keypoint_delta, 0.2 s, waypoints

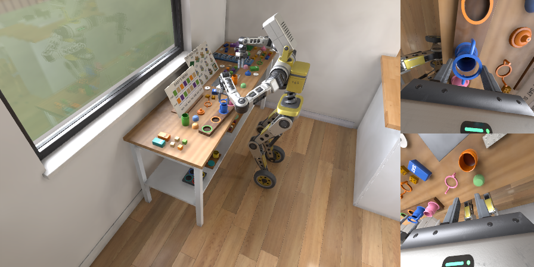R 331 1003 2007, -3 97 -23, 71 18 68, 34. L 159 1079 1592, 0 100 0, -84 0 55, 63. Base. Camera 1196, -1 66 75, 100 2 0

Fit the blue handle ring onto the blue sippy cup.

R500501501500498498500499497 L501504500508500496491500506 B500500500
